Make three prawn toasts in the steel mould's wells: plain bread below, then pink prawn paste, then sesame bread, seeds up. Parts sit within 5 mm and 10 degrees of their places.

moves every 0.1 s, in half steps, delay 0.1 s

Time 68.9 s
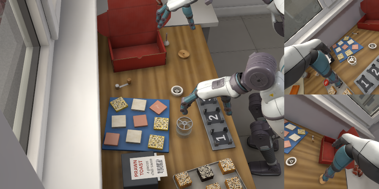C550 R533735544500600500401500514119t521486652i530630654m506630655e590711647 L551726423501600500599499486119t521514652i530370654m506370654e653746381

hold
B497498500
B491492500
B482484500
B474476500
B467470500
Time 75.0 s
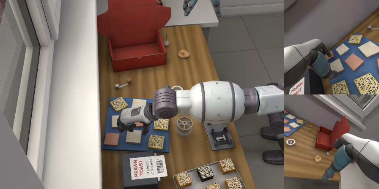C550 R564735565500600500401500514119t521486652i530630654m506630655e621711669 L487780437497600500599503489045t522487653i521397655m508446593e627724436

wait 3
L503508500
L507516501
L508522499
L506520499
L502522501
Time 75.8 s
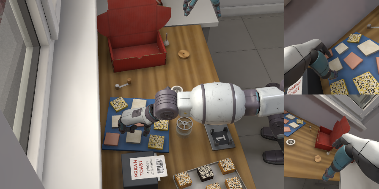C550 R564735565500600500401500514119t521486652i530630654m506630655e621711669 L489783437497600500599503489045t522487653i521397655m508446593e629725434

L502526501
L500526500500498500500
L500520500
hold
L500502500
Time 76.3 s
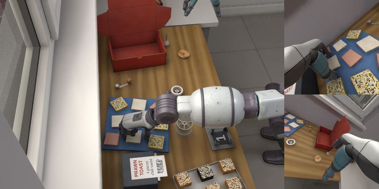C550 R564735565500600500401500514119t521486652i530630654m506630655e621711669 L489789437497600500599503490045t521487653i521397655m508446593e629726433

hold
hold
L500500500t500496500i500503500
L500498500t500495500i500505500
Lt500495500i500505500
Lt500496500i500505500
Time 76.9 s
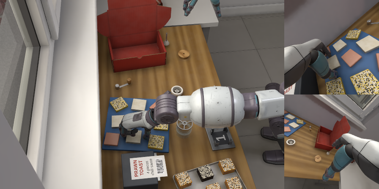C550 R564735565500600500401500514119t521486652i530630654m506630655e621711669 L489789437498600500599502490039t521483653i521401655m508446593e629726433

Lt500496500i500505500
Li500505500
Lt500498500i500503500m500500499
Lm500500496
L498496499t500496500i500504500
L500492500m500500496
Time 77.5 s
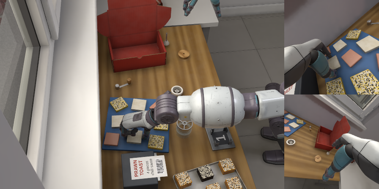C550 R564735565500600500401500514119t521486652i530630654m506630655e621711669 L489788437497600500599503490035t521481653i521405655m508445590e629726433

L500482500t501495500m500500496
L503470500
L507446501
L517428501
L538424500500498500500
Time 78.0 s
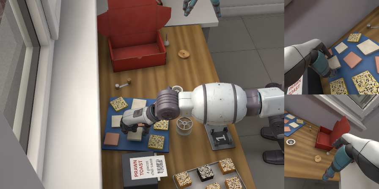C550 R563735565500600500401500514119t521486652i530630654m506630655e621711669 L490778437497600500599503490033t522479654i521405655m509445586e631722433

L564436499500494500500
L590450499500492500500t500496499i501505499m500500499
L607462500501490498500
L617476500501490498500
L620486499501490498500
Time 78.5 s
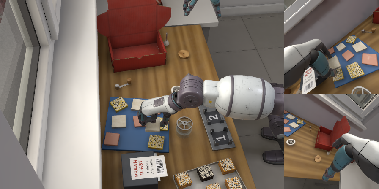C550 R564735565500600500401500514119t521486652i530630654m506630655e621711669 L513766437496600500600504497032t522479653i522407654m509445585e654718420

L621494501501490498500
L620500502501490496500e589584438
L621502501501490496500e578614442
L618502498500490497500e567638450
L615506499500490497500
